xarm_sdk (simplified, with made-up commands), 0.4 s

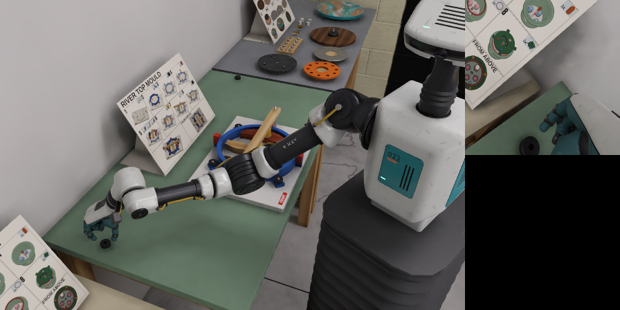R 547 -585 35, 0 0 -100, 73 -68 0, 26, tips 15 18 124, 15 75 125, 6 43 74, -10 41 66, -21 39 60. Base. Camera 810 276 970, -52 -59 -61, -74 67 -1
arm.set_servo_cartesian([547.0, -584.5, 35.3, -179.9, -0.1, 47.2])
arm.set_gripper_position(234)
arm.move_thumb(15.1, 18.0, 124.2)
arm.move_index(15.0, 75.5, 125.4)
arm.move_middle(6.1, 43.3, 74.0)
arm.move_ring(-10.0, 40.5, 66.2)
arm.move_little(-21.4, 39.0, 59.8)
base.move(0.0, 0.0, 0.0)

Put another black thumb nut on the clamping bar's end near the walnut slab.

arm.set_servo_cartesian([547.5, -584.6, 24.8, -180.0, -0.1, 47.2])
arm.set_gripper_position(235)
arm.move_thumb(15.2, 17.8, 124.2)
arm.move_index(15.5, 75.4, 125.6)
arm.move_middle(6.0, 43.4, 73.5)
arm.move_ring(-10.0, 40.5, 66.3)
arm.move_little(-21.2, 39.1, 59.9)
base.move(-0.1, 0.0, 0.0)
